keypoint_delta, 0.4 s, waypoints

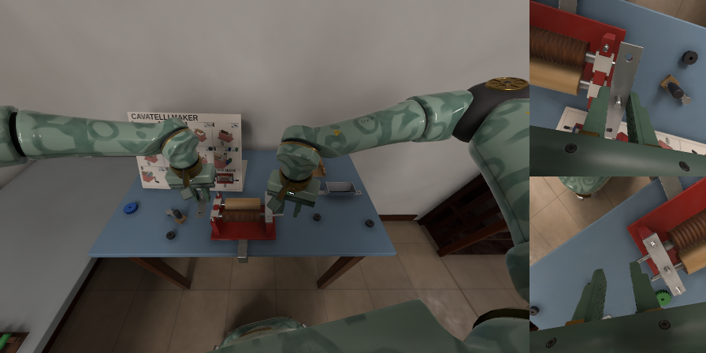R 65 417 252, 0 100 -2, -94 1 33, 29. L -185 433 304, 0 100 0, -100 1 -5, 21. Base. Camera 588, 0 74 67, 100 0 0

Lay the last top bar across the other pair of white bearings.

R499500500 L502513497522499502481499500 B500500500
